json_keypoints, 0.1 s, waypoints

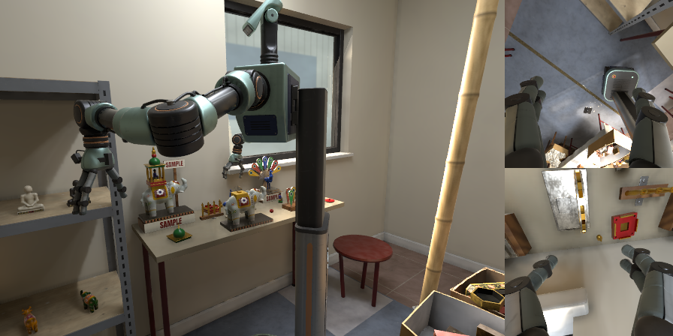R 432 -560 203, 20 0 -98, 61 78 13, 94, tips 0 -56 145, 12 55 146, -12 55 146. L 407 446 339, 1 -1 -100, 0 -100 1, 126, tips 0 75 145, 12 -74 147, -12 -74 147. Base. Camera -217 1021 550, 31 -94 -17, -95 -31 -2
{"right": {"points": [408.4, -560.3, 320.9, 397.3, -604.6, 196.1, 467.2, -515.3, 210.5], "thumb": [0.0, -56.1, 145.3], "index": [11.5, 55.3, 146.4], "middle": [-11.5, 55.3, 146.4]}, "left": {"points": [406.2, 446.9, 458.9, 407.0, 373.1, 339.3, 406.8, 519.2, 338.5], "thumb": [0.0, 75.1, 145.5], "index": [11.5, -74.1, 146.5], "middle": [-11.5, -74.1, 146.5]}, "base": [0.0, 0.0, 0.000]}

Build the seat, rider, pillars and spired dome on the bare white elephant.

{"right": {"points": [404.3, -559.2, 322.9, 393.5, -603.8, 198.1, 463.4, -514.2, 212.7], "thumb": [0.0, -56.9, 145.8], "index": [11.5, 55.6, 146.8], "middle": [-11.5, 55.6, 146.8]}, "left": {"points": [403.8, 447.2, 459.6, 403.4, 374.3, 339.5, 403.4, 520.4, 339.7]}, "base": [13.8, 8.5, 0.047]}
